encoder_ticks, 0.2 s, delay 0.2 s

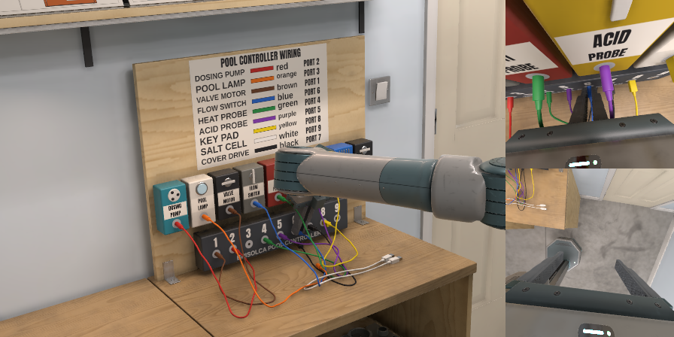R joints -9 135 42 93 -41 108 -147, 424 -378 560, 0 0 -100, 0 -100 0, 128. L joints 89 27 -102 79 67 -62 61, 816 170 67, 46 1 -89, 1 -100 0, 10. Torso joints 669. Base. Camera -644 1184 783, 82 -49 -29, -53 -85 -5
1941,3580,2529,3111,1577,3275,374,128,3061,2358,884,2950,2807,1342,2744,10,669,0,0,2048

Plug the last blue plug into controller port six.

1941,3580,2529,3112,1577,3275,374,128,3061,2359,883,2955,2797,1346,2752,25,669,0,0,2048
